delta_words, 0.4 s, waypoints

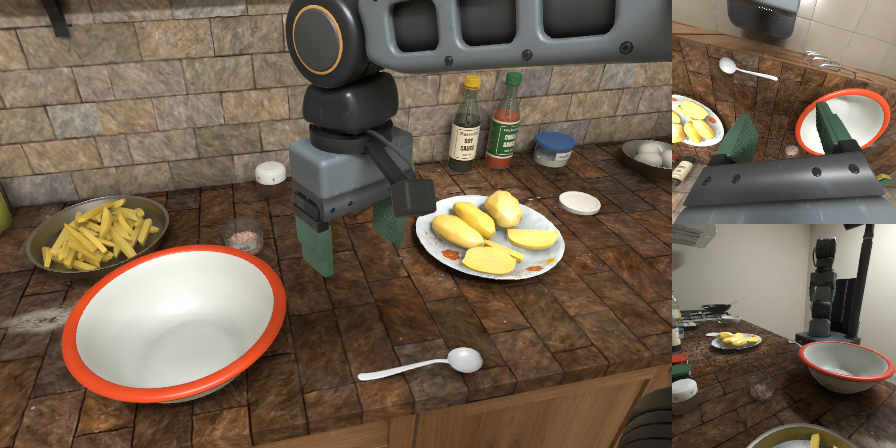R 14 277 377, 3 100 -4, -82 0 -57, 73. Camera 526, -1 57 82, 100 1 0

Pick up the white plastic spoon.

R right 47 down 49 away 26 tipnear 3 ccw 32 tipright 3 close 24
